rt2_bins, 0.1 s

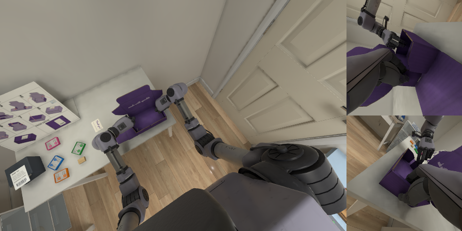R 490 -108 838, 14 10 -99, 1 99 10, 11, tips 15 34 124, 22 60 126, 5 60 125, -11 40 60, -27 37 58. L 526 103 853, 57 -24 -79, 11 97 -21, 0, tips 15 -41 125, 21 -55 125, 5 -55 125, -12 -43 55, -28 -40 51. Base. Camera 205 -27 1583, 27 -16 -95, -52 -86 0

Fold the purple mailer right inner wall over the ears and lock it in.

0 128 128 130 126 128 129 243 128 133 127 128 128 128 128 129 127 128 128 128 128 128 128 128 129 129 128 128 128 253 128 128 128 128 128 128 128 128 128 128 128 128 128 128 128 128 128 128
